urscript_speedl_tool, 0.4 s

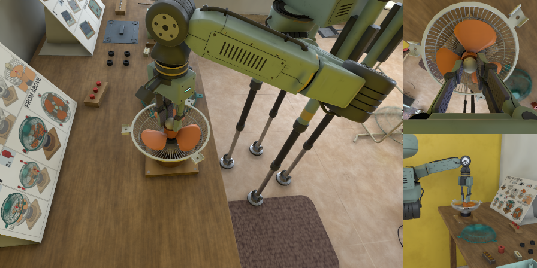R -28 432 391, 0 100 0, -79 0 62, 25. Base. Camera 575, 8 77 63, 99 -10 0

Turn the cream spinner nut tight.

speedl(in_tool([-0.002, 0.000, -0.002, 0.00, 0.00, 1.83]), a=5)
rq_move(214)
set_base([0.000, 0.000, 0.000])
